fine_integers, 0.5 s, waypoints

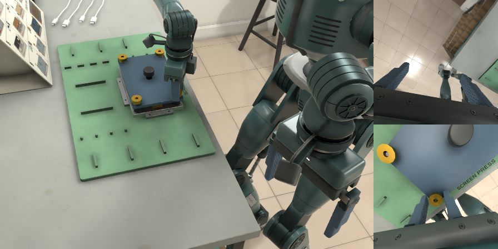R 325 -198 65, 0 0 -100, -75 -66 0, 34. L 488 343 319, 0 0 -100, 0 -100 0, 110. Base. Camera 864 553 842, -44 -57 -70, -81 58 3
32476,-19790,6457,28635,-12913,24,3409,48847,34327,31897,-31415,-5,-3,11000,0,0,0

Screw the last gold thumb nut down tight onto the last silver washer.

32484,-19788,6455,28683,-12813,26,9,48850,34329,31890,-31416,-6,0,11000,2,4,0
